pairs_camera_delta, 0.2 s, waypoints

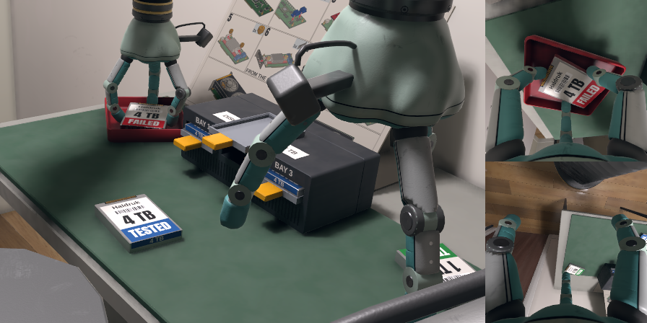R 74 47 463, -9 90 42, -31 -43 85, 142, tips 0 -82 147, 71 41 147, -71 41 147. L -150 -81 1113, -9 90 42, 85 29 -44, 71, tips 0 44 146, 35 -21 146, -40 -23 146. Camera 448, 9 -90 -43

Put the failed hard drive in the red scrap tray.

R: position x=+0 y=+0 z=+0 rotation rx=+0.1 ry=+0.0 rz=+0.0 | L: position x=+1 y=+2 z=+0 rotation rx=+0.1 ry=+0.0 rz=-0.1 grip=-14 thumb thumb_x=+0 thumb_y=-18 thumb_z=-4 index index_x=-18 index_y=+11 index_z=-6 middle middle_x=+21 middle_y=+16 middle_z=-7
